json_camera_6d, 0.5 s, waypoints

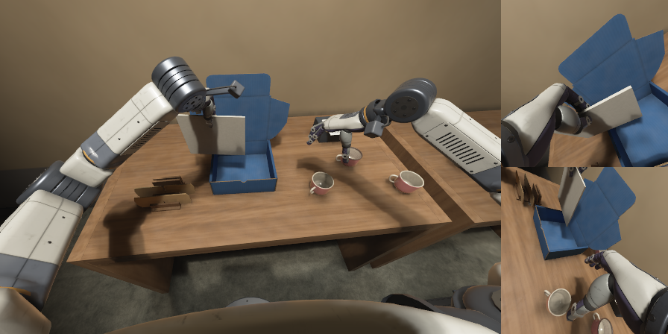R 233 -53 554, 0 65 76, -72 -53 46, 96, tips 15 -12 123, 21 106 124, 4 106 125, -13 107 122, -28 104 102. L -121 -139 552, -1 50 86, 7 86 -50, 0, tips 14 -38 124, 24 -52 126, 6 -54 125, -10 -42 56, -22 -42 51. Base. Camera 1379, 0 -65 -76
{"right": {"position": [0.233, -0.053, 0.554], "rotation": [-0.698, 0.544, -0.465, -0.716, -0.528, 0.457], "gripper": 0.096, "thumb": [0.015, -0.012, 0.123], "index": [0.021, 0.106, 0.124], "middle": [0.004, 0.106, 0.125], "ring": [-0.013, 0.107, 0.122], "little": [-0.028, 0.104, 0.102]}, "left": {"position": [-0.121, -0.139, 0.552], "rotation": [0.997, -0.060, 0.041, 0.072, 0.863, -0.501], "gripper": 0.000, "thumb": [0.014, -0.038, 0.124], "index": [0.024, -0.052, 0.126], "middle": [0.006, -0.054, 0.125], "ring": [-0.010, -0.042, 0.056], "little": [-0.022, -0.042, 0.051]}, "base": [0.000, 0.000, 0.000]}

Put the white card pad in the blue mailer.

{"right": {"position": [0.233, -0.053, 0.554], "rotation": [-0.699, 0.543, -0.466, -0.716, -0.529, 0.456], "gripper": 0.096, "thumb": [0.015, -0.012, 0.123], "index": [0.021, 0.106, 0.124], "middle": [0.004, 0.106, 0.125], "ring": [-0.013, 0.107, 0.122], "little": [-0.028, 0.104, 0.102]}, "left": {"position": [-0.037, -0.157, 0.571], "rotation": [0.998, -0.050, 0.029, 0.057, 0.901, -0.430], "gripper": 0.000, "thumb": [0.017, -0.055, 0.118], "index": [0.021, -0.042, 0.122], "middle": [0.005, -0.048, 0.121], "ring": [-0.011, -0.042, 0.057], "little": [-0.021, -0.042, 0.051]}, "base": [0.000, 0.000, 0.000]}
